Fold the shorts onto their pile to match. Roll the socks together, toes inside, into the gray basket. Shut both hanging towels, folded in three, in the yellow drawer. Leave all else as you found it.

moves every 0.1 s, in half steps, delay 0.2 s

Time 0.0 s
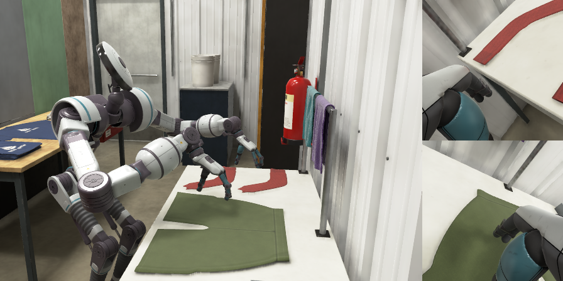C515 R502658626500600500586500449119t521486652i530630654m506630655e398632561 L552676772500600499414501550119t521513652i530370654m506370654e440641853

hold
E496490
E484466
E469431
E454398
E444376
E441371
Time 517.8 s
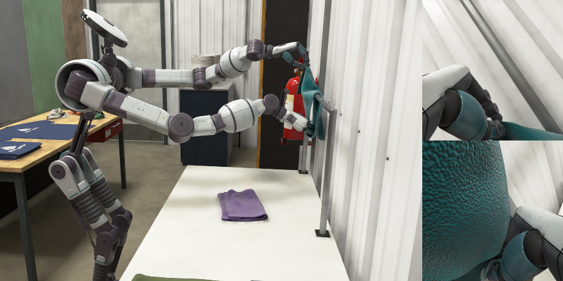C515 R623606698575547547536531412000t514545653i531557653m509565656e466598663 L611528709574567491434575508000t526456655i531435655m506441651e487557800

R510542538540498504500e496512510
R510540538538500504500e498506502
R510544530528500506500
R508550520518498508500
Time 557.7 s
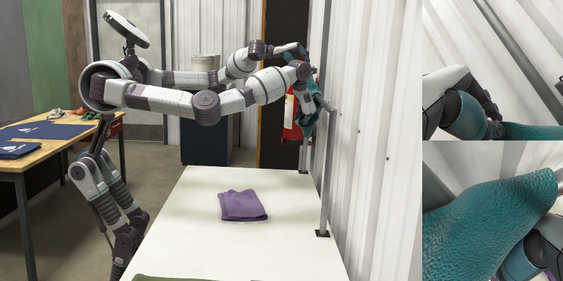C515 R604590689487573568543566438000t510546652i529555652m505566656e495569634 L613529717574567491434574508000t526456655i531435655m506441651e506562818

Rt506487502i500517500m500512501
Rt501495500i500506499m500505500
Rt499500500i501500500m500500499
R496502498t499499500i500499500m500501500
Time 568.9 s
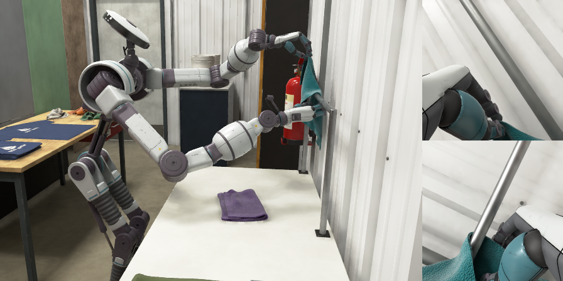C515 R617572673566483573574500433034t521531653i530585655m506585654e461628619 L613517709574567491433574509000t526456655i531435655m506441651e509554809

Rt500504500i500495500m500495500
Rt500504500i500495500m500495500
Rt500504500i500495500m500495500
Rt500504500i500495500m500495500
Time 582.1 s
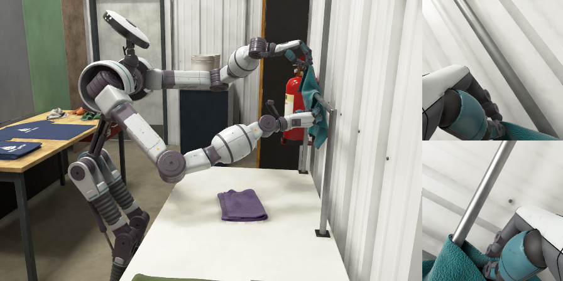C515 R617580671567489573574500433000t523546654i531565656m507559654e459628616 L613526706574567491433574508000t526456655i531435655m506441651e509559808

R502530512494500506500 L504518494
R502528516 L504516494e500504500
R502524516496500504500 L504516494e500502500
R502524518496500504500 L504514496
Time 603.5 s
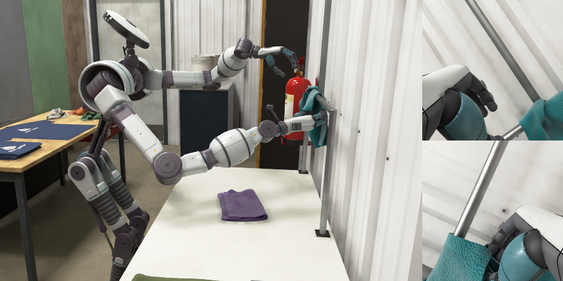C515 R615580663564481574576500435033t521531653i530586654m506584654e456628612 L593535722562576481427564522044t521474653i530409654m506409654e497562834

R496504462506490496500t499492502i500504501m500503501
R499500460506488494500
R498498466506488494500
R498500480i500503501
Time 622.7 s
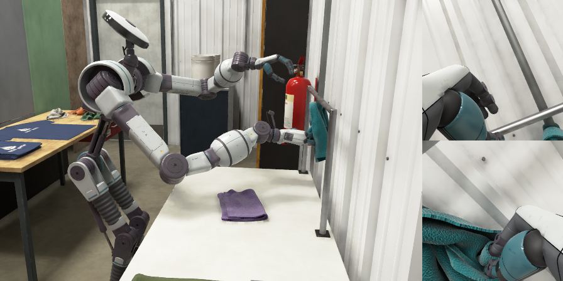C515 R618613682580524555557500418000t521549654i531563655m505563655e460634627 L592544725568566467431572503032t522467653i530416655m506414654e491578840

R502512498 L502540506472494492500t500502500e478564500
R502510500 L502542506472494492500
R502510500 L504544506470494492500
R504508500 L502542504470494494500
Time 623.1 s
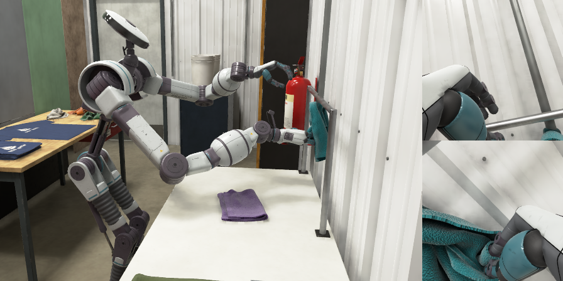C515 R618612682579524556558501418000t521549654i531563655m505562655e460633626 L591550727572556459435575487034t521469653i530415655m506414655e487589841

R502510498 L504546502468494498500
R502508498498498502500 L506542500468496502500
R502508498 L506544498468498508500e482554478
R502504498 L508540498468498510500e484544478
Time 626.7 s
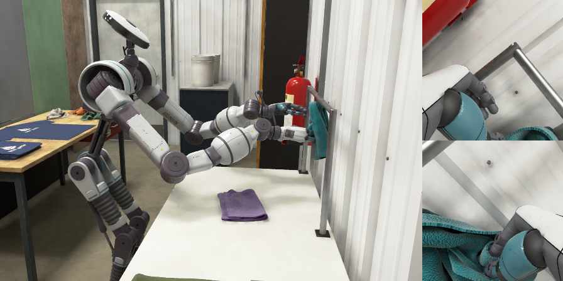C515 R618609681578526558560500420000t520549654i531563655m505562655e461631624 L611588715568509427427500432034t521470653i530415655m506414655e476637801

L508502478500496500500t500499500i500501500m500502500
L510504476t500498500i500501500m500501500
L514502474500496500500t500494499i500504499m500502499e510498468
L516500472500494500500t500500501i500501500m500501500e514496466
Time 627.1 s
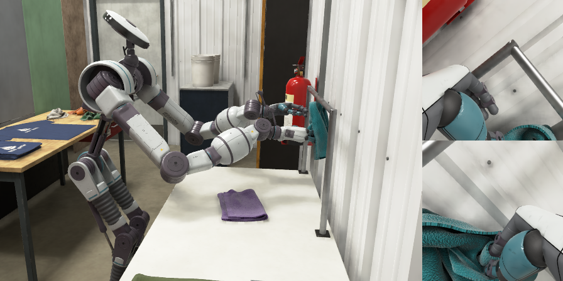C515 R618609681578526557560500420000t520549654i531563655m505562655e461631624 L612588712569509428428500431030t522467653i530417654m506416654e477637798

L520500472e514496462
L522504472500496500500t500503501i500498501m500499501e512496462
L524498476500496500500e514492466
L524502478e514490470
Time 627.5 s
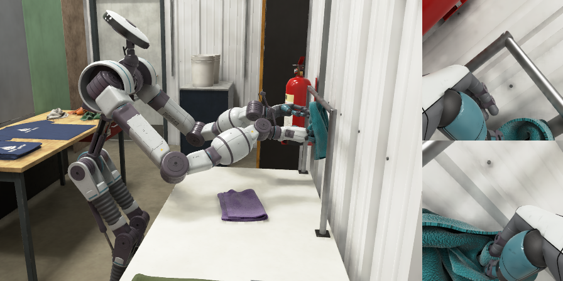C515 R618610681578526557559500420000t520549654i531563655m505562655e461631624 L615588707571509430430500429028t521466653i530418654m506417654e479637791

L526502484e512490474
L524500486500498500500e512490478
L522500490
L518502490
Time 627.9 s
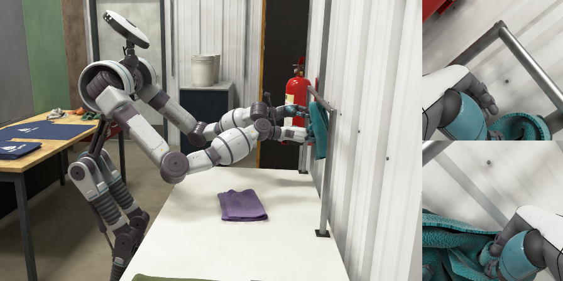C515 R618609681578526557559500420000t520549654i531563655m505562655e461631624 L620588702572509431431500428030t521467654i530417655m506417655e482635785

hold
L504500498
hold
hold
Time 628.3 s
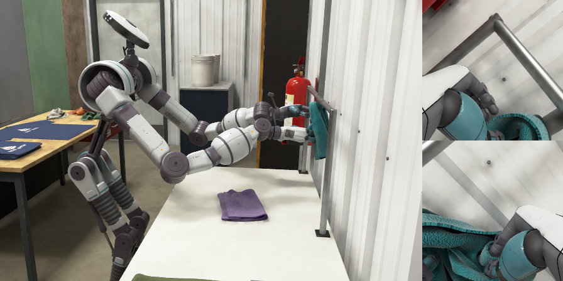C515 R618609681578526557560500420000t520549654i531563655m505562655e461631624 L623588701573509432431500427030t521467654i530417655m506417655e484633782

hold
Lt500498500i500501500m500501500
Lt500494500i500505500m500505500
Lt500494500i500506500m500506500
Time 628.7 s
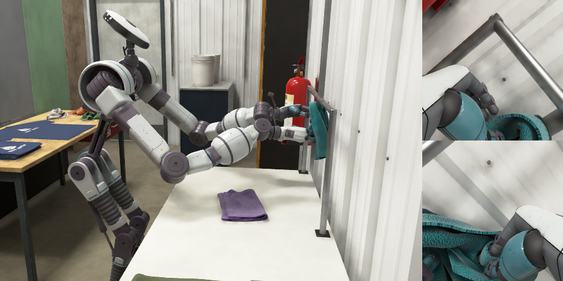C515 R618609681578526558560500420000t520549654i531563655m505562655e461631624 L624588701573509432432500427030t521467654i530417655m506417655e484633782

Lt500494500i500506500m500506500
Lt500494500i500506500m500506500
Lt500495500i500506500m500506500
Lt500495500i500506500m500506500
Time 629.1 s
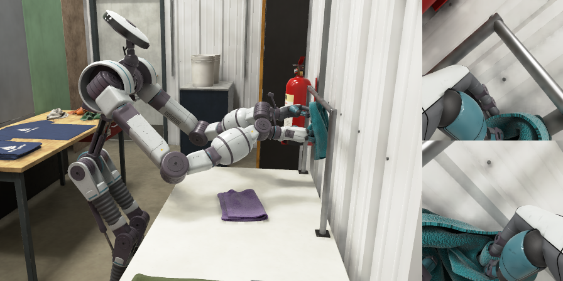C515 R618609681578526558560500420000t520549654i531563655m505562655e461631624 L624588701573509432432500427018t522461654i530423655m506422655e484633782

Lt500494500i500506500m500506500
Lt500494500i500506500m500506500
Lt500494499i500507499m500506499
Lt500493499i500508499m500507499
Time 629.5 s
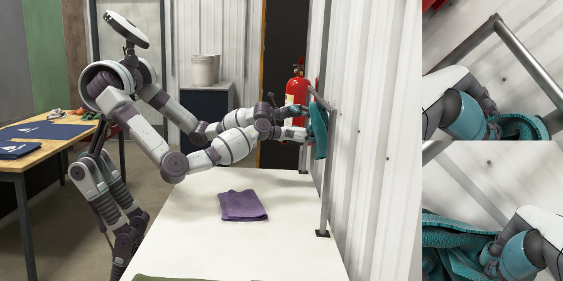C515 R618609681578526558560500420000t520549654i531563655m505562655e461631624 L624588701573509432432500427004t522454654i530430655m506430655e484633782

Lt500497499i500505499m500507499
Lt500486496i499509497m500504498
Lt502472490i499518493m501508495
Lt504460484i498525489m501512493
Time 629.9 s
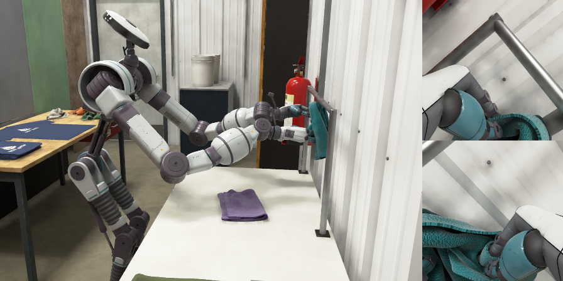C515 R618609681578526558560500420000t520549654i531563655m505562655e461631624 L624588701573509432432500427001t522455655i530433656m506435656e484633782

Lt504460482i498527488m501513493
hold
hold
hold
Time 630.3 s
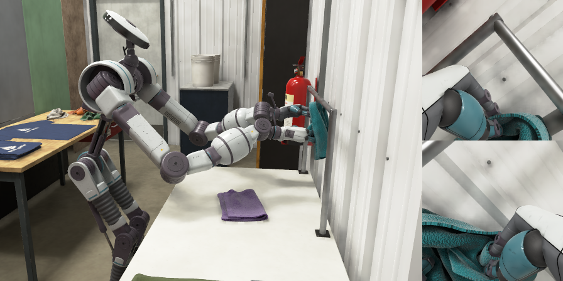C515 R618609681578526558560500420000t520549654i531563655m505562655e461631624 L624588701573509432432500427000t523453655i533433656m505436655e484633782

L500508498504500498500
L498514498510502498500
L498522496514504498500
L496524496516506498500
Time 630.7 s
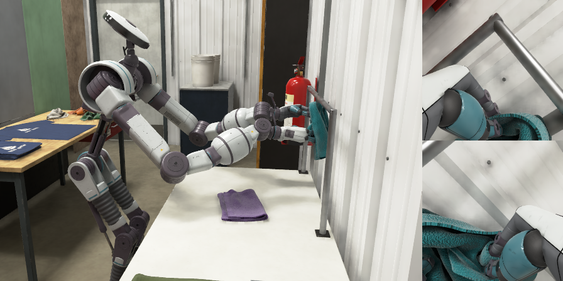C515 R618609681578526558560500420000t520549654i531563655m505562655e461631624 L623588701573509432432501427000t523453655i532433656m505437655e484633782

L496530494518506498500
L496528496518506498500e502494528
L498524496516504498500e502492524
L498518498512504498500
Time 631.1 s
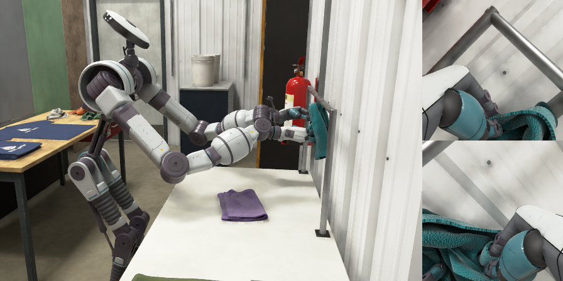C515 R618609681578526558560500420000t520549654i531563655m505562655e461631624 L623593700571515431430510430000t522452654i532433656m505437654e483633785

L500512498
L500508500504502500500
hold
hold
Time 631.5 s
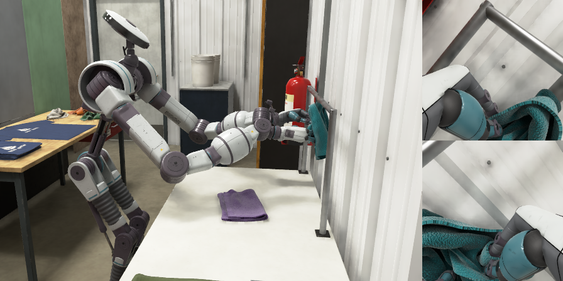C515 R618609681578526558560500420000t520549654i531563655m505562655e461631624 L622597699569520431428517433000t522452654i532433656m505437654e484632789

hold
L502508500
L502516500
L500524498
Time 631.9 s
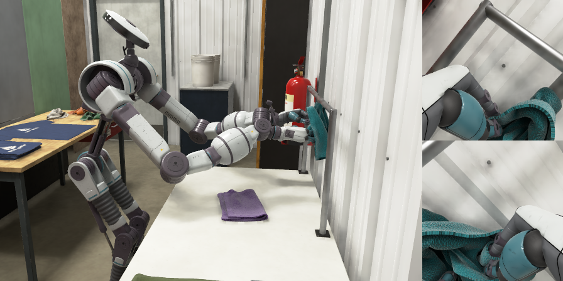C515 R618609681578526558560500420000t520549654i531563655m505562655e461631624 L622597699569521431428517433000t522452654i532433656m505437654e484632789

R502502500 L500524500
L502520500
L502514502
hold
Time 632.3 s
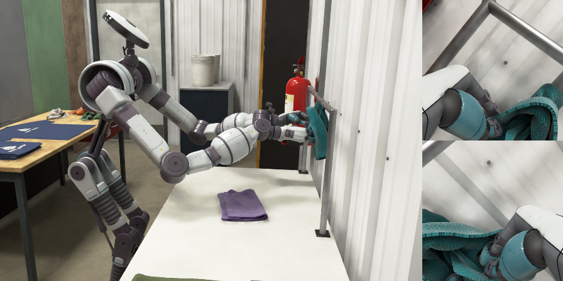C515 R618609681578526557560500420000t520549654i531563655m505562655e461631624 L622600699569520431428518433000t522452654i532433656m505437654e483634788

hold
hold
L502518502
L502526502
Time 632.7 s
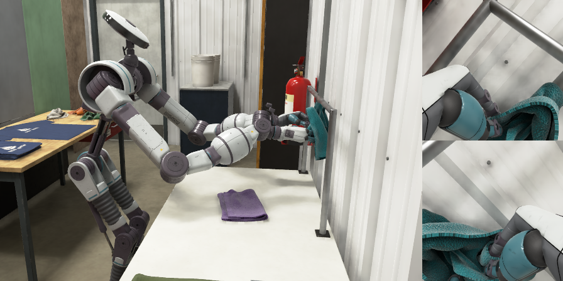C515 R618609681578526558560500420000t520549654i531563655m505562655e461631624 L622600699569520431428518433000t523452654i532433656m505437654e482634788

L502530502
L502532502
Le496504506
L504524504t503462483
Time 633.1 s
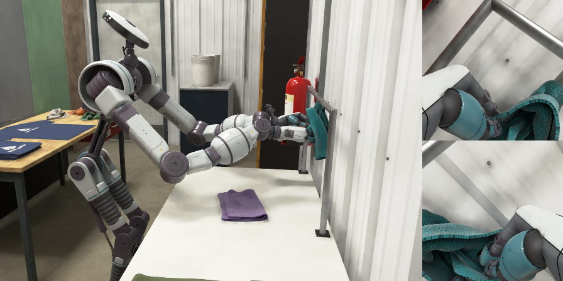C515 R618609681578525557560500420000t520550654i531563655m505562655e461631624 L622602698569519430428518433000t523452654i532432656m505437654e482635787

hold
hold
hold
hold
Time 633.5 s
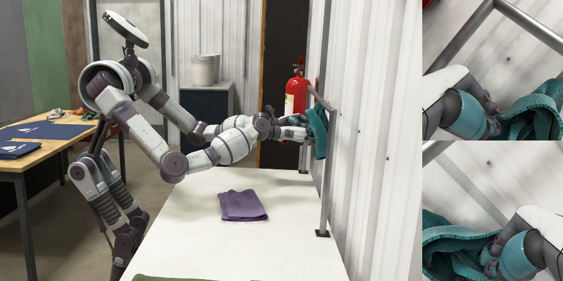C515 R618609681578525557560500420000t520550654i531563655m505562655e461631624 L622603698569519430428518433000t523451654i532431657m506440653e481635788

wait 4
L502528504
L502534504
L504540504
L504540506
L504538506
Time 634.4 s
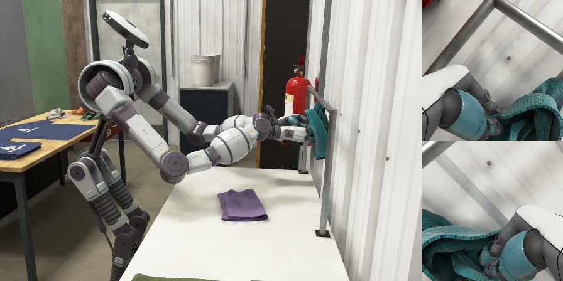C515 R618609681578525558560500420000t520550654i531563655m505562655e461631624 L621603698569519430428518433000t524450654i532431657m506441652e481635787

hold
hold
hold
hold
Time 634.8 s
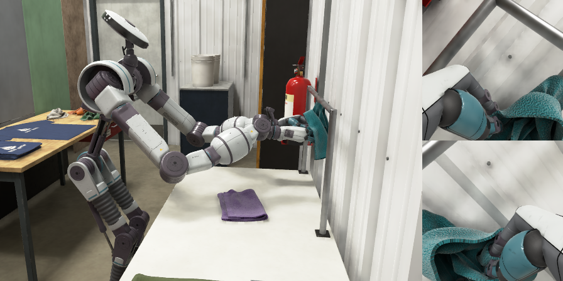C515 R617609681578525557560500420000t520550654i531563655m505562655e461631624 L622605698569519430428518433000t526448654i533429657m506441652e481636787

hold
R506508500
R506514502
R506520502
R506522502e498502498
R506526502
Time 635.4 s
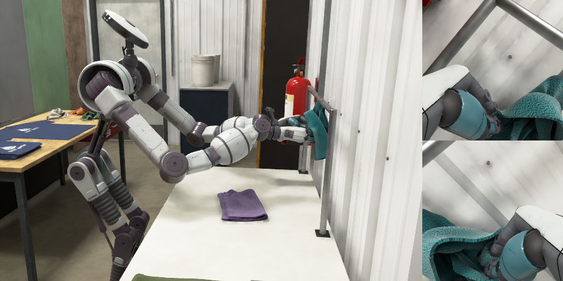C515 R617610681578525558560500420000t520550654i531563655m505562655e461632624 L622604698569519430428518433000t526448654i533429657m506441652e481636787

R506528502
R506530502
R508528502
hold
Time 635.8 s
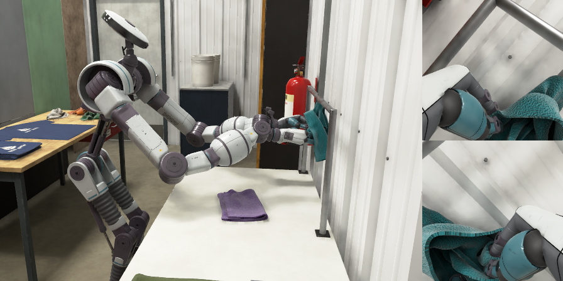C515 R617612682578525558560500420000t521550654i531563655m505563655e460632625 L621604698569519430428518433000t526448654i533429657m506441652e481636787

hold
hold
hold
hold
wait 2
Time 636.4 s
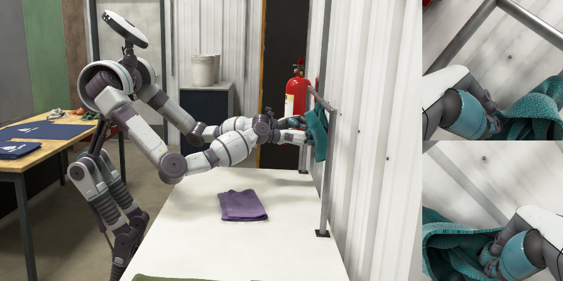C515 R617613682578524558560500420000t521550654i531563655m505563655e460633625 L621604698569519430428518433000t526448654i533429657m506441652e481636787

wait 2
L506508504504498506500
R508522500498498504500 L508486502506498508500e518478514
R506520500 L508480502508500506500e522472518
R504518498 L508482500510502502500
L504490498512504498500
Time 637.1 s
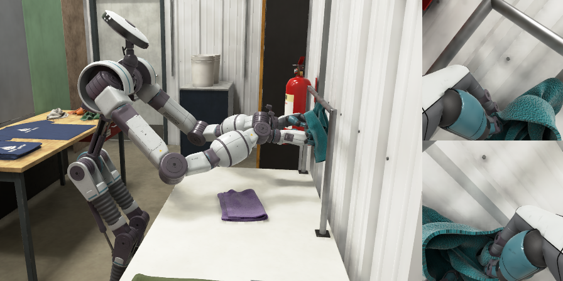C515 R618613682577524558560501420000t521550654i531563655m505563655e460633625 L622602698569522431428518433000t526448654i532430657m506442652e482635788

R502518498 L504494498514504494500
R504518498496498502500 L504502498516504490500
L506504500518504490500
L504504500518504490500
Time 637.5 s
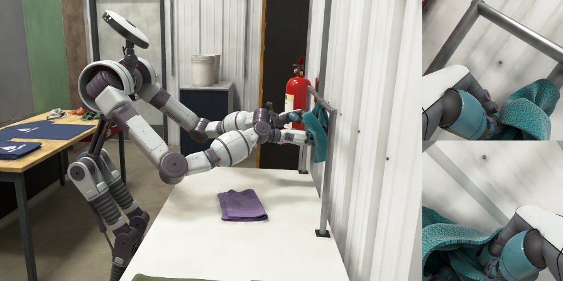C515 R618613682577524559560501420000t521550654i531563655m505563655e460632624 L622599698569526432427525436000t525448654i532430657m506442652e485631791

R502518500 L504504500518504488500
L502504498520504488500e506490518
R502518498498498502500 L504504498520504488500
R502518498 L504504498520506488500
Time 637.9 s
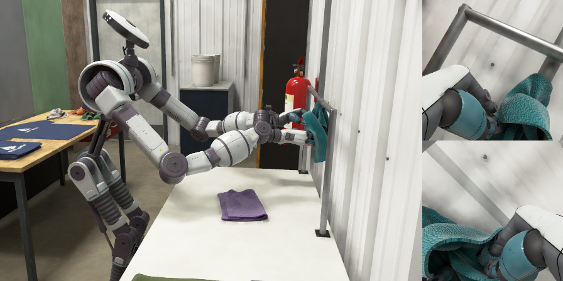C515 R618613682577525559561501421000t521550654i531563655m505563655e460632624 L622599698569529434428539442000t526448654i532430657m506442652e485629793

R502516498 L504506498520506488500
R502516498496498502500 L504504498522506486500
L502504498524506486500
R502516496 L502504500524506486500e506482524
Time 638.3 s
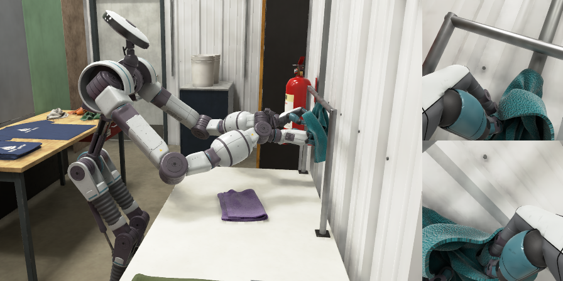C515 R618612681576524560561501421000t521550654i531563655m505563655e460632623 L622599698570532436431553451000t526448654i532430657m506442652e487627796

R502514498498498500500 L502500500524506486500
L504502498524508484500
R502516500498498502500 L504502498526510484500
R502514498 L504502498526510484500
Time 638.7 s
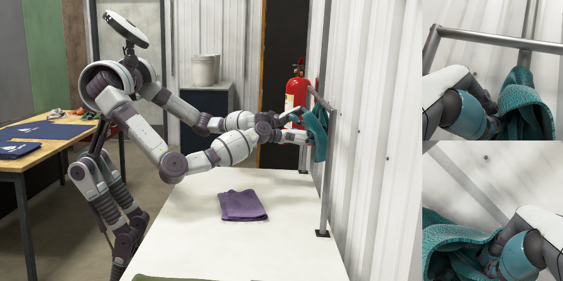C515 R618612681576524561562500422000t521550654i531563655m505563655e460631622 L622598698571536439435567464000t526448654i532430657m506442652e488624800

R502512498498498502500 L504498500526510484500
L502502498528510484500e508478522
R502512500 L502500498528510482500
R502512500496498500500 L502500498528510482500
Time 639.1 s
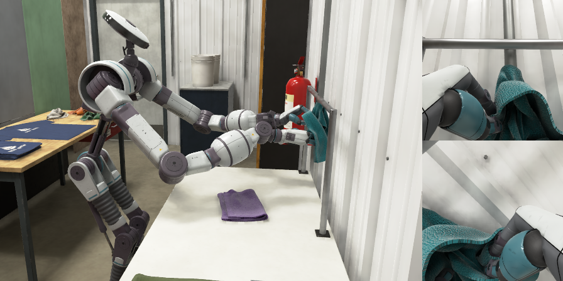C515 R618612681575525561563501422000t521550654i531563655m505563655e460631621 L623598697571538442442580482000t526448654i532430657m506442652e489621804

R502512498496496500500 L502500498530512482500e510476520
L504496498530512482500
R502510496498498502500 L504498500530512482500
L502500496530512482500
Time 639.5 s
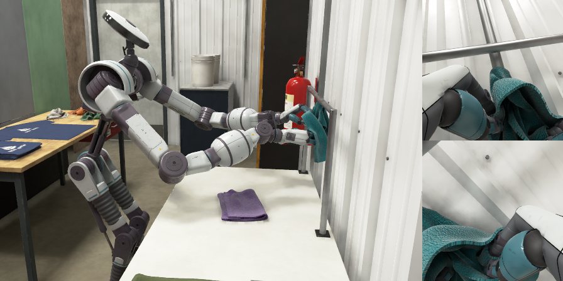C515 R618612680574525562564500423000t521550654i531563655m505563655e460630621 L623597697573541445453588503000t526448654i532430657m506442652e490617807

R500508498498498502500 L502496498528510482500
L502500498518506488500m501506497
R502510498
L502504500502502500500
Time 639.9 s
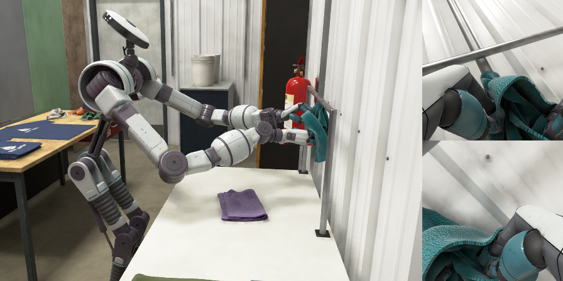C515 R618611680573525563565500424000t520550654i531563655m505563655e460629620 L623596697575542448465591524000t526448654i532430657m506442652e492613810

hold
hold
R502510498 L502502498512504494500
R502508498500498500500 L502498498524508486500
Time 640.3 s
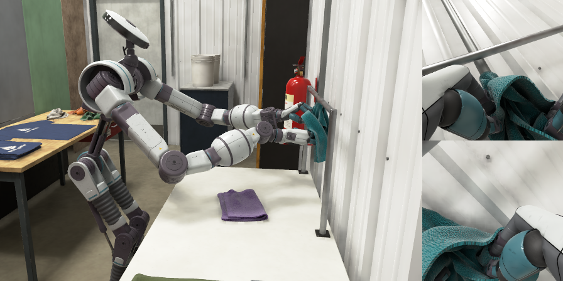C515 R618612680573525563565500424000t520550654i531563655m505563655e460629619 L623596697574542448466591526000t526448654i532430657m506442652e492612810

L504496498530512480500
R500508498498498500500 L502498496530512482500
R500508498498498502500 L502498496530512482500
R502506496 L502492500530512482500
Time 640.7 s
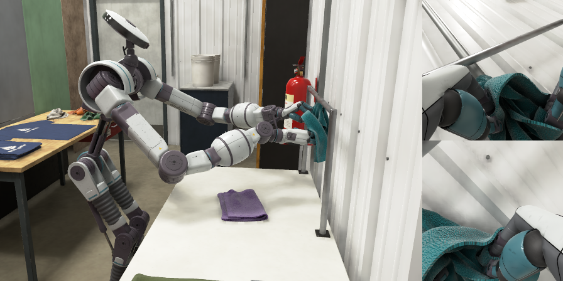C515 R618611680573525564566500425000t520550654i531564655m505562655e460629619 L623595697576542451477588541000t526448654i532430657m506442652e493610811

R502508498498498502500 L502498498530512484500
R502506498498498500500 L502494498530510484500e510478502
R502504498 L502496498530510484500e508482500
R502506498498498500500 L502498496528510484500e510484500
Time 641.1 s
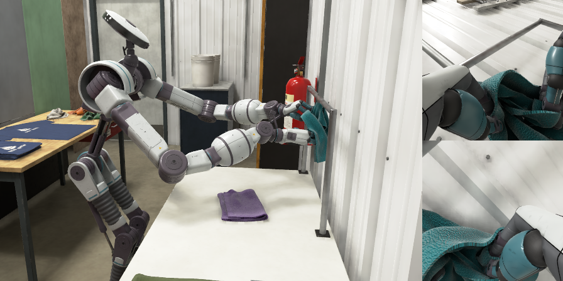C515 R618611680572525564567500425000t520550654i531564655m505562655e460628618 L623593697578543454491580560000t526447654i532430657m506442652e495606812

L502496498526510484500
R500506498498496500500 L502498498526510484500
L502494500528510486500
R502504498 L502496498528510488500
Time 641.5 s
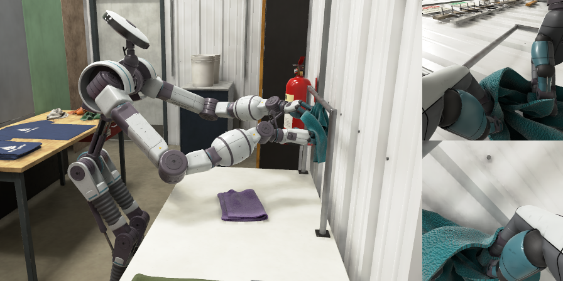C515 R618611680572525565567500426000t520550654i531564655m505562655e460628617 L623592696580542457504567574000t526447653i532430657m506442652e497603812

R502504498 L502498498526510490500
R502504498500498502500 L500500498524510490500
L500498498524510490500
R500504498 L500498498524508490500
